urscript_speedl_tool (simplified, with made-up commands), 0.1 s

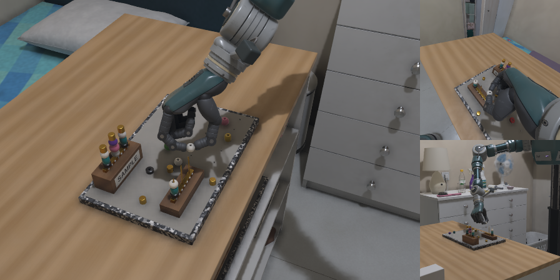R -38 481 493, 3 91 -42, -100 -1 -9, 3, tips 17 33 106, 18 58 108, 7 43 69, -10 41 62, -22 39 56. Base. Camera 571, -1 68 73, 100 1 0

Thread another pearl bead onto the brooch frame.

speedl(in_tool([0.030, 0.054, 0.021, 0.18, 0.03, -0.34]), a=5)
rq_move(254)
set_thumb([0.000, 0.000, 0.000])
set_index([0.000, 0.000, 0.000])
set_middle([0.000, 0.000, 0.000])
set_ring([0.000, 0.000, 0.000])
set_little([0.000, 0.000, 0.000])
set_base([0.000, 0.000, 0.00])
